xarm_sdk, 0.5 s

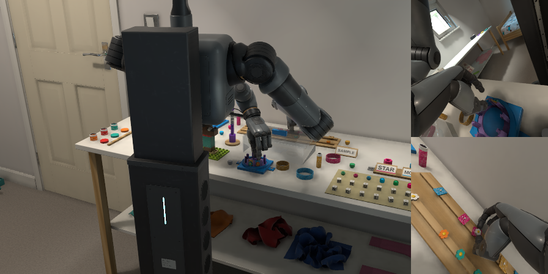R 622 -265 15, 1 1 -100, 100 9 1, 7, tips 17 29 108, 25 60 109, 6 44 65, -13 42 58. L 245 -193 65, -18 -12 -98, 76 61 -22, 10, tips 17 -28 124, 25 -64 125, 6 -44 74, -13 -40 66. Base. Camera -1179 -463 725, 88 29 -38, 30 -95 -3
right.set_servo_cartesian([622.2, -265.4, 15.3, 179.6, -0.5, 95.1])
right.set_gripper_position(60)
right.move_thumb(17.1, 28.8, 107.8)
right.move_index(25.1, 59.9, 109.2)
right.move_middle(5.6, 44.3, 65.4)
right.move_ring(-13.4, 41.9, 58.4)
left.set_servo_cartesian([245.0, -192.9, 64.5, -167.6, -1.2, 128.6])
left.set_gripper_position(86)
left.move_thumb(16.9, -28.0, 123.9)
left.move_index(25.1, -64.3, 125.1)
left.move_middle(5.6, -44.0, 74.5)
left.move_ring(-13.1, -40.4, 66.4)
base.move(0.0, 0.0, 0.0)

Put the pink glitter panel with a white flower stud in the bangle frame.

right.set_servo_cartesian([612.7, -263.4, 57.0, 179.4, -6.7, 96.6])
right.set_gripper_position(0)
right.move_thumb(18.0, 32.7, 106.5)
right.move_index(25.1, 56.1, 107.8)
right.move_middle(5.6, 44.2, 65.7)
right.move_ring(-13.2, 41.1, 59.0)
left.set_servo_cartesian([285.8, -194.3, 123.7, -162.9, 3.9, 148.0])
left.set_gripper_position(87)
left.move_thumb(16.7, -27.9, 123.9)
left.move_index(25.4, -64.3, 125.1)
left.move_middle(5.6, -44.0, 74.6)
left.move_ring(-13.3, -40.5, 65.9)
